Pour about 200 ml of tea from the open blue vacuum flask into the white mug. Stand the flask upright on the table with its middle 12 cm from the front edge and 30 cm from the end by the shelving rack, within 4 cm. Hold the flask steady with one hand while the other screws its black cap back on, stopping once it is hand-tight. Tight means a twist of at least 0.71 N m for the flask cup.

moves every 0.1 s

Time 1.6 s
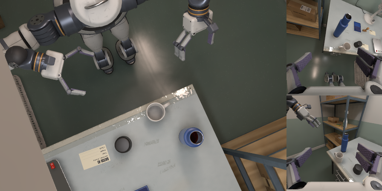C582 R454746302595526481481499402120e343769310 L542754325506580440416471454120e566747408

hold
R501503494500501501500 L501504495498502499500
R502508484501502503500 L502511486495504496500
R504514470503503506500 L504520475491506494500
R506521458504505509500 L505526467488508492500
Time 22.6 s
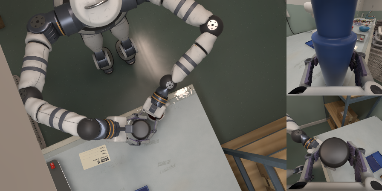C582 R497773257571571501501500400070e400759282 L494811254452528417414500550071e563781355

R499514500500494500500
R500516501500493500500
R500516500500493500500
R500514500500494500500
R500511500500496500500
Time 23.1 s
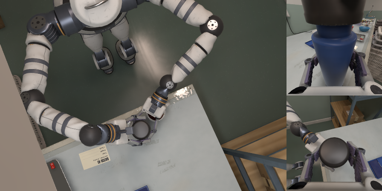C582 R497781257570570509512500401070e400764281 L494811255452528417414500550071e563781355

R500508501
R500506500
R499504500500506500500
R500501499500515500500
R500501499500525500500
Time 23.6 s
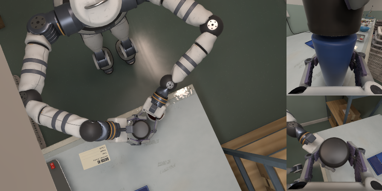C582 R497783257571571499500499400070e398764281 L494811255451527417414500551071e563781355

R500502498501532500500
R499502498500535500500e494481506
R499502499500535501500
R499502499501536501500
R499502499501535501500
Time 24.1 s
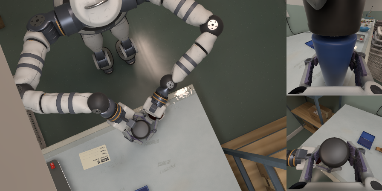C582 R497783256558570459442500418070e396754284 L494811255451527417414500551071e563781355

R499502499501536501500
R499502499501536501500
R499502499501537501500
R499502499501537500500
R499502500500537500500
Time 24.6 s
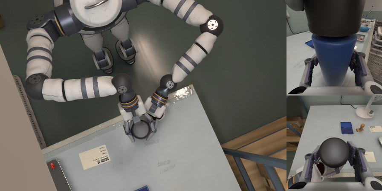C582 R496783255522570433405500469070e413743291 L494811255451527417414500550071e563781355

R499502500500537500500
R499502501500536500500
R499502501500536500500
R499502501500536500500
R499502501500535500500
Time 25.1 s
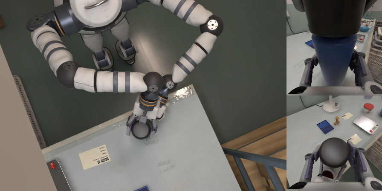C582 R495783255477571433405500532070e439744301 L494811255452527417414499550071e563781355

R500502502500529500500
R500502502500521500500
R501502502500511500500
hold
hold
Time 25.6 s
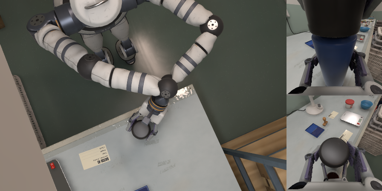C582 R495783256461570441416500555070e453752309 L494811255451527417414500550071e563781355

hold
R501502501500500500529
hold
hold
hold
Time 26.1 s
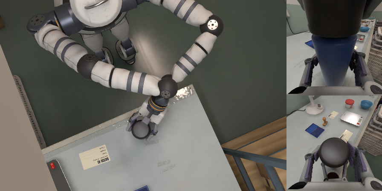C582 R495783256461570441416500555071e453752309 L494811255451527417414500550071e563781355

hold
hold
hold
hold
R500499500500495500500
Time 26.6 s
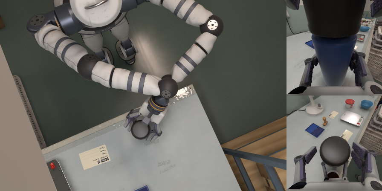C582 R495784256461570441416500554100e453752309 L494811255452528417414500550071e563781355

R500498498500486500500
R500496497501474500500
R501495498501462500500
R502495499501454499500
R502496501501451499500
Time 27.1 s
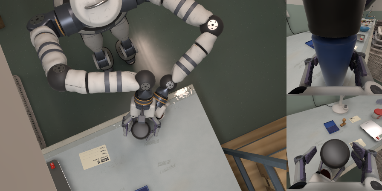C582 R496782255500570429400500499100e432742298 L494811255452527417414500550071e563781355

R503497501501451500500
R503498501501451500500e438514475
R503500501502451500500
R502500501501451500500
R502500502501451500500
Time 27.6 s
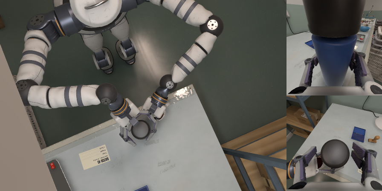C582 R497781256553571454435499424100e402748287 L494811255452528417414500550071e563781355

R502500502501451499500
R501500501501451499500
R501502500501451499500
R501504501501451499500
R501506502501451499500
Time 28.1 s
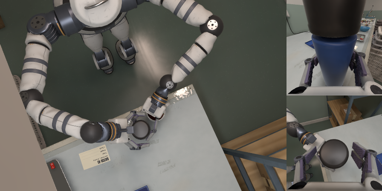C582 R497782257569571510515500401100e399763281 L494811255452528417414500550071e563781355

R500505503500456499500
R500505503500465499500
R501504503500478500460
R501503502500490501460
R500501500500497501460
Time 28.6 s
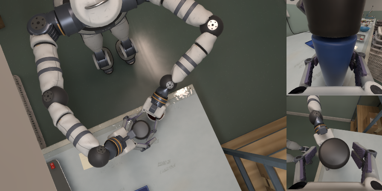C582 R497783258559570539556500417097e420765283 L494811255452527417414500550071e563781355

hold
R500500500500500500460
R501500500500501500460
R500500500500500500490
R500500500500500500490
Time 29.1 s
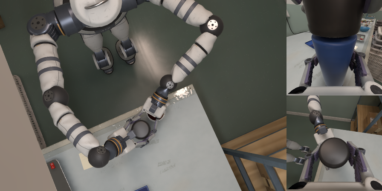C582 R497783258559570539556500417071e421764284 L494811255452527417414500550071e563781355

R501500500500504500490
R501501499500511500500
R501501498500519500500
R500501498500528500500
R500501498500533500500
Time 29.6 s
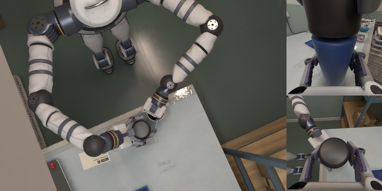C582 R498783257568571519527500404071e408766281 L494811255451527417414500551071e563781355

R500501498500535500500
R500501498500534500500
R500501498500535500500e481483506
R499501498500535501500
R499501497500535501500
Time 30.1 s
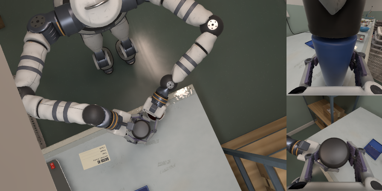C582 R497783256567570476467500406071e394758283 L494811255451527417414500551071e563781355

R499501498501535501500
R499501498500535501500
R499501498500535501500e527478509
R499501498501536501500
R499501498501536501500
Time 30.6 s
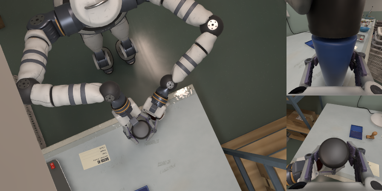C582 R497784255541570442418500443071e404746288 L494811255451527417414499550071e563781355

R498501499500536501500
R498501500500535500500
R498501500500536500500
R498501500500536500500
R499501500500536500500
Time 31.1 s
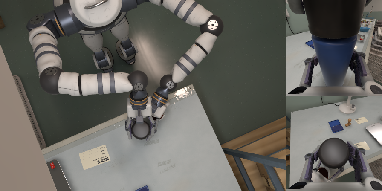C582 R495784255500570429400500501071e426741296 L494811255451527417414499550071e563781355

R499501501500536500500
R499501501500536500500
R499501502500532500500
R499501502500525500500
R500501502500516500529
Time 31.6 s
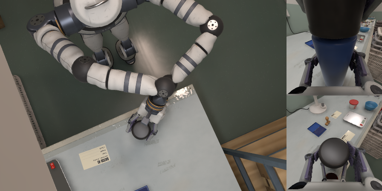C582 R495784255463571440415500552071e450749307 L494811254451527417414499550071e563781355

R500501502
hold
hold
hold
hold
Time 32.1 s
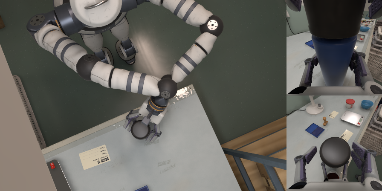C582 R495784255461570441416500554100e453752309 L494810255452527417414500550071e563781355

hold
hold
R501499500500495500500
R501497499500486500500
R501495498500474500500
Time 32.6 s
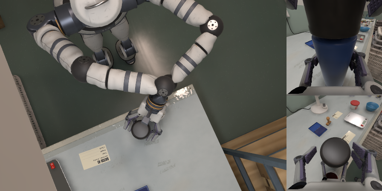C582 R495783255469570436410500543100e449749307 L494811255451527417414500550071e563781355

R501494498501462500500
R502495500501454500500
R503497501501451499500
R503499502502450499500
R503499501502450500500
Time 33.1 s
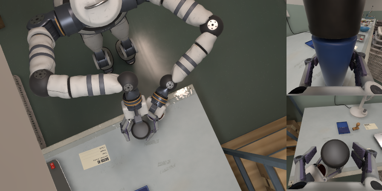C582 R497782255525570433407500464100e418741293 L494811255452528417414500550071e563781355

R502501501501450500500
R502505501501450500500
R501506501501455499500
R501505501501465499500
R501504500500477499460
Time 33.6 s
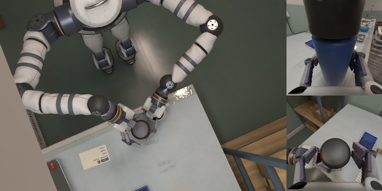C582 R497784256563571468455499411100e396752285 L494810255452528417414500550071e563781355

R500502499500489499460
R500501499501497499460
R500500500501500500500
hold
R500500500500500500460
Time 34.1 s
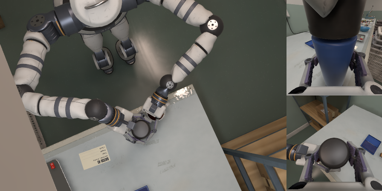C582 R497784256565570472460500408071e394755284 L494811255452528417414500550071e563781355

R500501500500500500490
R500501500500500500490
R500501500500504500490
R500501499500510500500
R500501499500519500500e510488504
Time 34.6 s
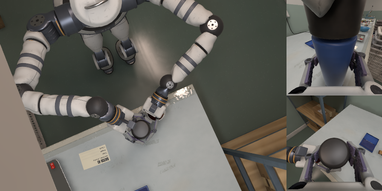C582 R497784256562570466452500412070e395754285 L494810255451527417414500551071e563781355

R499501498500528501500
R499501498500532501500
R499501498500534501500
R498501499500535501500
R498501499500535500500
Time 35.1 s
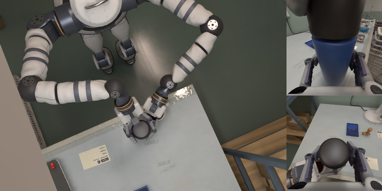C582 R496784255534571438412500452070e407744289 L494811255451527417414500551071e563781355

R498501500500531500500
R499501500500524501500
R500501500500516501500
R500501500500508500500
R500501500500504500500
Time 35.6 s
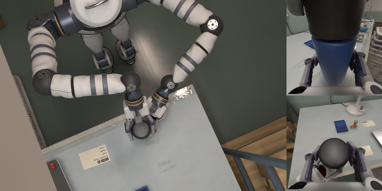C582 R496784255515571431402500479070e420741294 L494811255450527418414499552071e563781355

hold
hold
R500501500500508500500
R500501500500513500500
R500501500500516500500
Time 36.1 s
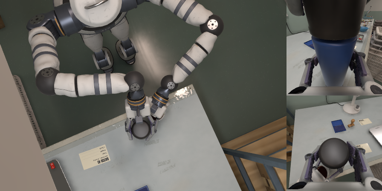C582 R496784255508571430401500489070e423741295 L494811255450528418415499552071e563780355

R500501501500516500500
R499501500500512500500
R500501500
hold
L501500499
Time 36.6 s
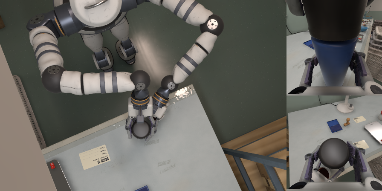C582 R496784255501570429400500499070e428741297 L494810255449528419415499553071e563779355

hold
R500501500500504500537 L501501499499497499533
hold
hold
hold
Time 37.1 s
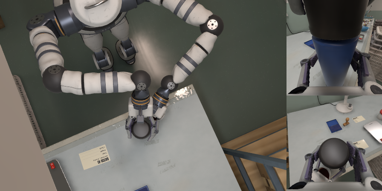C582 R496784255500571429400500501073e428741297 L494811255450528418414500552095e563780355

hold
R500500500
hold
hold
R500495503
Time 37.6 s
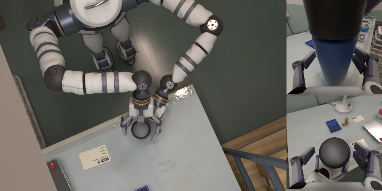C582 R496784255498570429400500502108e429741297 L494811255451528417414500551104e563781355

R500486510
R499477516500497500500 L502498504
R498470520500491500500 L506496511
R495471516500486500500 L511492521
R493478509500482500500e470494493 L517489530
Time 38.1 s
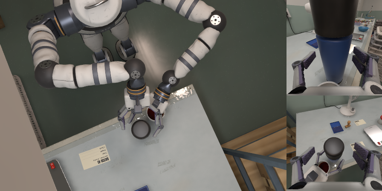C582 R494772263509570429401500488108e424735299 L498808260452528417414500550104e565780359

R492485502501480500500 L521486536
R492489500501480500500 L522484537
R493488500501480500500 L520484533
R493489500500480500500 L514487525
R493489499500480500500 L509491515
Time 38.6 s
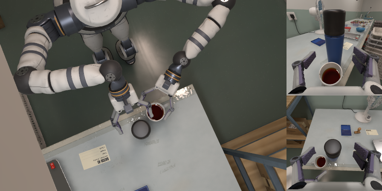C582 R491766263533570437411500454108e407736295 L507801276452527417414500550104e573772378

R492489499500480500500 L504496507
R492489500501480500500
R492489501501480500500
R492489500500480500500
R493489500500480500500
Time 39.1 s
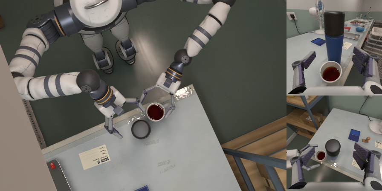C582 R487760264553570452433499426108e394741291 L508801277451528417414500551104e573771380

R493489500500482500500
R494491501500485500500
R496495501500490500500
R498497500501495500500
hold
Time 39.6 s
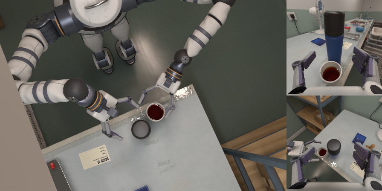C582 R484757264561571464449500414108e388745290 L508801277451528417414500551104e573771380

hold
hold
hold
hold
hold
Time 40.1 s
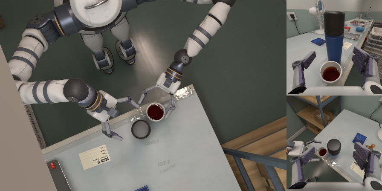C582 R484757264561571464448500414108e389745290 L508801277451528417414500551104e573771380

hold
hold
hold
hold
hold
